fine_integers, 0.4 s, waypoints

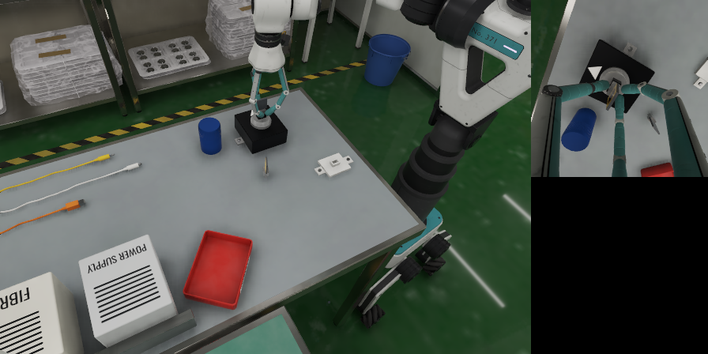R 452 -313 98, 0 0 -100, 15 99 0, 17, tips 0 -25 200, 8 5 200, -8 5 200. Base. Camera 900 269 729, -40 -49 -78, -81 58 5
45170,-31321,9760,-2341,-31317,-54,1687,0,-2499,19971,848,508,19971,-827,492,19973,0,0,0

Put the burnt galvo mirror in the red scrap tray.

45242,-31349,9698,-2238,-31309,17,0,0,-1368,19695,-431,-259,19509,443,-263,19511,-4,23,3
